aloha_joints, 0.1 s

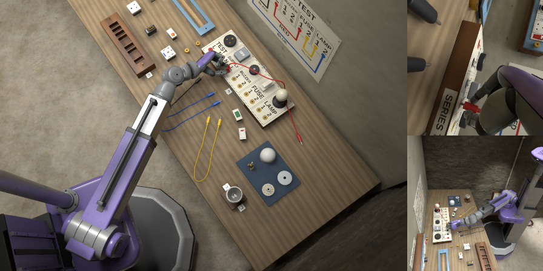R joints -44 91 119 -55 -41 -8, 682 425 61, 74 -46 -48, 54 84 3, 0, tips 15 33 121, 16 62 122, 6 35 84, -9 31 76, -18 32 68. Torso joints 461. Base. Camera 428 -200 1391, 6 29 -96, 93 -37 -6
[-0.772, 1.583, 0.119, -0.965, -0.722, -0.137, 0.00, 0.015, 0.033, 0.121, 0.016, 0.062, 0.122, 0.006, 0.035, 0.084, -0.009, 0.031, 0.076, -0.018, 0.032, 0.068, 0.461, 0.000, 0.000, 0.000]

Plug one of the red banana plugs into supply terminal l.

[-0.770, 1.583, 0.119, -0.966, -0.720, -0.136, 0.08, 0.014, 0.029, 0.122, 0.015, 0.068, 0.123, 0.006, 0.036, 0.086, -0.009, 0.031, 0.077, -0.018, 0.033, 0.070, 0.461, 0.000, 0.000, 0.000]
